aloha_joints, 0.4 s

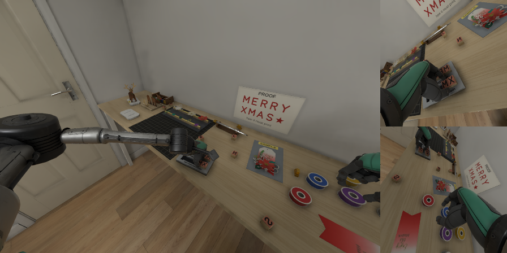R joints 90 95 -82 119 107 -57 -26, 423 -328 138, 1 0 -100, 70 71 0, 18, tips 15 24 124, 16 70 126, 6 44 74, -10 40 66, -22 39 60. L joints 93 50 -102 118 46 -59 68, 493 98 32, 0 -2 -100, -97 24 -1, 11, tips 14 -30 124, 15 -66 126, 6 -45 63, -10 -43 56, -22 -42 51. Torso joints 251. Base. Head 16 28. Camera 140 25 471, 78 24 -57, 27 -96 -3
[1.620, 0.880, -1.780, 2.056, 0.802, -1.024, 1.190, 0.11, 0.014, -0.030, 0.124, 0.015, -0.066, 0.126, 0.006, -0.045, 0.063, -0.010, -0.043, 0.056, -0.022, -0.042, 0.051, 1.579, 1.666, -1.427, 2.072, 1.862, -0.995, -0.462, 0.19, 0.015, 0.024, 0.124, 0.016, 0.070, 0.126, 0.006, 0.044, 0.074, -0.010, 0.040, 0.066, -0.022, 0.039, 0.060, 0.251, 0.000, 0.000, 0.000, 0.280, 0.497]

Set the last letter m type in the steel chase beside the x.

[1.620, 0.880, -1.780, 2.056, 0.802, -1.025, 1.192, 0.12, 0.014, -0.029, 0.124, 0.015, -0.067, 0.126, 0.006, -0.045, 0.063, -0.010, -0.044, 0.056, -0.021, -0.041, 0.052, 1.579, 1.666, -1.427, 2.072, 1.862, -0.995, -0.462, 0.19, 0.015, 0.024, 0.124, 0.015, 0.069, 0.126, 0.006, 0.044, 0.074, -0.010, 0.040, 0.066, -0.021, 0.039, 0.060, 0.251, 0.000, 0.000, 0.000, 0.300, 0.499]
